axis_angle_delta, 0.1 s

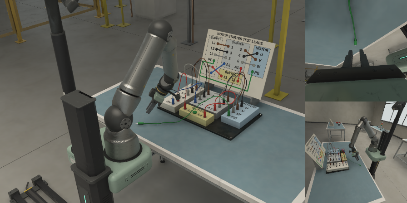R 371 179 931, -37 41 -83, -74 -67 0, 20. Base. Camera -710 -1002 1888, 60 63 -49, 70 -71 -7

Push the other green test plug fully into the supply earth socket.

position: -0.2 0.2 -0.3; rotation: 0.78 0.47 -0.41 0.6; gripper: 2.6
base: 0.0 0.0 0.0
